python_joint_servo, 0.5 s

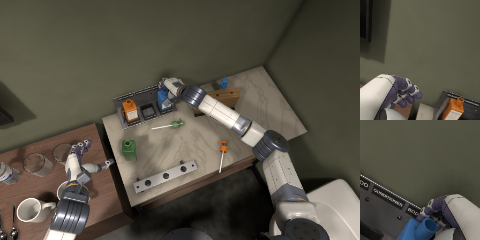R joints 57 29 -56 76 37 -52 44, 736 -145 131, 18 21 -96, 98 2 19, 62, tips 15 8 124, 21 85 125, 4 86 125, -13 86 122, -28 88 109. L joints 28 44 -16 138 37 -82 96, 515 170 311, 38 -68 -63, -87 -50 1, 78, tips 15 0 124, 21 -93 125, 4 -94 125, -13 -94 122, -28 -95 107. Torso joints 724. Camera 219 86 1055, 37 -24 -90, -39 -92 8
right.servo_j([0.994, 0.509, -0.981, 1.326, 0.639, -0.911, 0.774])
right.gripper.move(0.062)
right.move_thumb(0.015, 0.008, 0.124)
right.move_index(0.021, 0.085, 0.125)
right.move_middle(0.004, 0.086, 0.125)
right.move_ring(-0.013, 0.086, 0.122)
right.move_little(-0.028, 0.088, 0.109)
left.servo_j([0.488, 0.773, -0.274, 2.403, 0.644, -1.426, 1.670])
left.gripper.move(0.078)
left.move_thumb(0.015, 0.000, 0.124)
left.move_index(0.021, -0.093, 0.125)
left.move_middle(0.004, -0.094, 0.125)
left.move_ring(-0.013, -0.094, 0.122)
left.move_little(-0.028, -0.095, 0.107)
torso.move(0.724)

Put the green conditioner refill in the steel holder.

right.servo_j([1.036, 0.751, -0.909, 1.564, 0.917, -0.952, 0.609])
right.move_index(0.021, 0.086, 0.125)
right.move_middle(0.004, 0.085, 0.125)
left.servo_j([0.455, 0.907, -0.355, 2.165, 1.082, -0.872, 0.889])
left.gripper.move(0.060)
left.move_thumb(0.015, -0.006, 0.124)
left.move_index(0.021, -0.091, 0.125)
left.move_middle(0.004, -0.089, 0.125)
left.move_ring(-0.013, -0.088, 0.122)
left.move_little(-0.027, -0.089, 0.109)
